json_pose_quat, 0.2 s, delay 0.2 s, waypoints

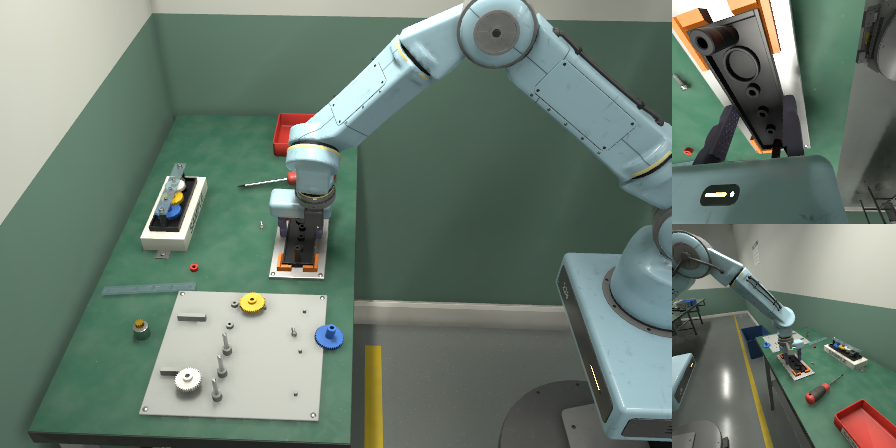R 626 -130 21, 2 -14 -99, -100 1 -2, 53. Base. Camera 555 698 741, 3 -76 -65, -100 -4 0
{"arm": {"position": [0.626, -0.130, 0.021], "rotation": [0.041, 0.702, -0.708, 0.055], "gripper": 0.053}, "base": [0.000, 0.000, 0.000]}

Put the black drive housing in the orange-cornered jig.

{"arm": {"rotation": [0.044, 0.706, -0.705, 0.050], "gripper": 0.060}}
